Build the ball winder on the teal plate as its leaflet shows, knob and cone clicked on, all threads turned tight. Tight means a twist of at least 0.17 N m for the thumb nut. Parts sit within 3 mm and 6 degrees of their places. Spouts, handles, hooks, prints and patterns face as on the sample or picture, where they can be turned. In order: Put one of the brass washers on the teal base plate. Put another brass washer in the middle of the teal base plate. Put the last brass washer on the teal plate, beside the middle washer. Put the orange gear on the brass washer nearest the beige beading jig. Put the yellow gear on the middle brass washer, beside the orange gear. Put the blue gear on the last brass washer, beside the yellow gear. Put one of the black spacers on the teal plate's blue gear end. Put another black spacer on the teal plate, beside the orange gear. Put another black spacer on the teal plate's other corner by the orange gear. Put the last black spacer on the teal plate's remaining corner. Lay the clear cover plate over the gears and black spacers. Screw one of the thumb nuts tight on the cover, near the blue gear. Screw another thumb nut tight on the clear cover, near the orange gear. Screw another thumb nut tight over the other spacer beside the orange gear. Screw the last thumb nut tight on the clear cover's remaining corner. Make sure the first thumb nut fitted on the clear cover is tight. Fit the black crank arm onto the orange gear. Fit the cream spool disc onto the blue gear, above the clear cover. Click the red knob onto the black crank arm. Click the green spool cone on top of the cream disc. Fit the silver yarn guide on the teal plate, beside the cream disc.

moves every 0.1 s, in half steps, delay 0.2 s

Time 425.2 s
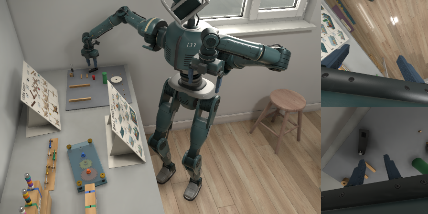C538 R384771706504600508592500461042e446678702 L546675505500600501585500447110e617644512

R496510539500538500500e493516493
R497516533500534500500e493520493
R500522526502528500500
R500516514502516500500
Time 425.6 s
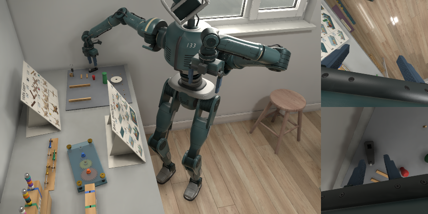C538 R384773714506600508578500437042e444679701 L546676505500600501585500447110e617645512

hold
hold
hold
R498512502e491500491 Le502492498
R497526505498500502500
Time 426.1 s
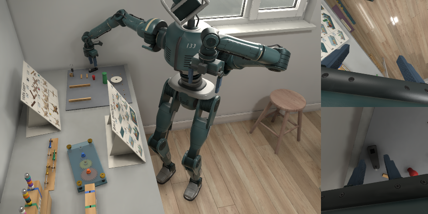C538 R384775717507599508571501429042e442682700 L546675505500600501585500447110e617645512

R494536503
R494540503e499542492
R494532503502498502500e517566505
R498528502e526572508
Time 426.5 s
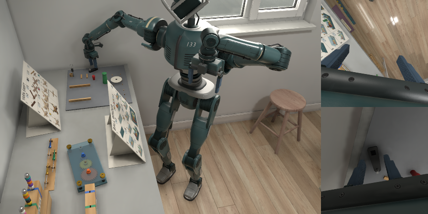C538 R383780718506600507571501429042e440684698 L546676505500600501585500447110e617644511

R500518502e514544502
hold
R500500500500500500500
R500500500500500500460
